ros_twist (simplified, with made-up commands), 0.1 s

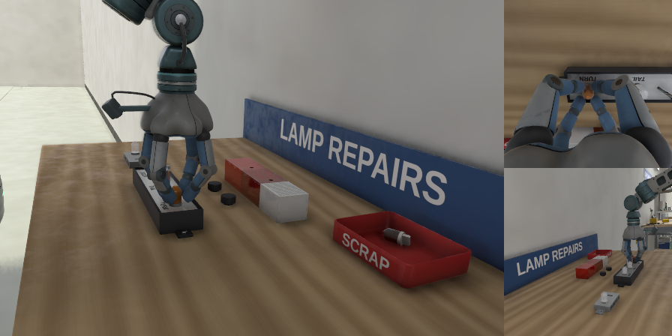R 471 -162 906, 0 0 -100, 67 74 1, 23, tips 0 -22 156, 22 0 157, 0 20 157, -20 0 157. Base. Camera 340 -815 1130, 36 90 -27, 93 -36 5

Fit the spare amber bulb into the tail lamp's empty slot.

twist: {linear: {x: 0.011, y: 0.014, z: 0.159}, angular: {x: 0.00, y: 0.00, z: 0.00}}
gripper: {position: 0.081}
thumb: {thumb_x: 0.000, thumb_y: -0.105, thumb_z: 0.012}
index: {index_x: 0.109, index_y: 0.000, index_z: 0.009}
middle: {middle_x: 0.000, middle_y: 0.103, middle_z: 0.009}
ring: {ring_x: -0.113, ring_y: 0.000, ring_z: 0.010}
cmd_vel: {linear: {x: 0.000, y: 0.000}, angular: {z: 0.00}}
